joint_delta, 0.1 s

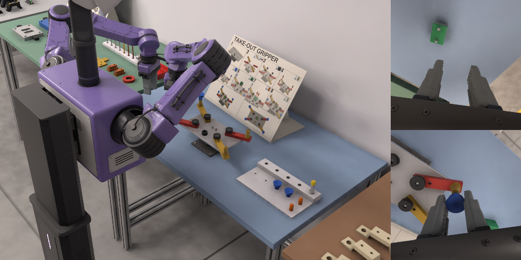R joints 127 6 61 98 -31 -77 51, 423 42 995, 0 0 -100, -70 71 0, 28. L joints 126 59 53 118 76 92 -41, 444 243 971, 1 0 -100, -91 -42 0, 40. Torso joints 746. Base. Camera -562 -1171 1938, 55 62 -56, 75 -66 1

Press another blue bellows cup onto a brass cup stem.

R500500500500500500500473 B500500500
